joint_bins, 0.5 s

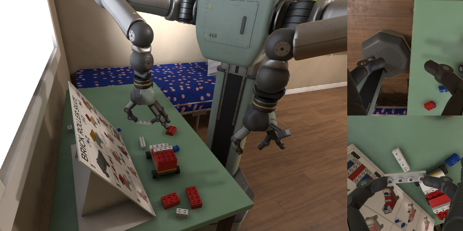R joints 101 29 -115 112 -68 2 51, 460 -125 109, -1 1 -100, -51 86 2, 51, tips 0 -36 131, 23 87 141, 0 33 131, -23 90 139. L joints 108 55 -120 133 -72 -3 -48, 380 253 132, 0 0 -100, 83 -55 0, 58, tips 0 39 136, 23 -100 131, 0 -37 137, -23 -102 129. Torso joints 683. Base. Camera 928 355 530, -70 -51 -50, -62 79 5

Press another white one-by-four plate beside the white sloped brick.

125 75 129 83 135 146 71 74 128 129 127 128 124 130 128 127 127 128 121 131 128 128 128 128 128 128 128 118 128 128 128 128 128 128 128 128 128 128 128 128 127 128 128 128
